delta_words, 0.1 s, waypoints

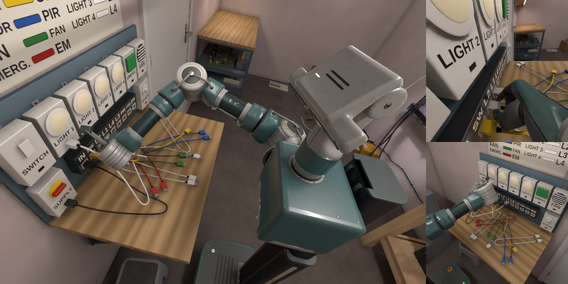R -329 612 517, -66 73 17, 25 0 97, 2, tips 10 42 121, 14 73 126, 7 45 63, -10 43 56, -22 42 51. Base. Camera 738, 11 71 70, 99 -15 0

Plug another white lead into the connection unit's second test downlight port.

R right 1 down 1 away 6 ccw 1 tipleft 1 close 2t509525487i508453480m500499501r500499501l501500500 B500500502
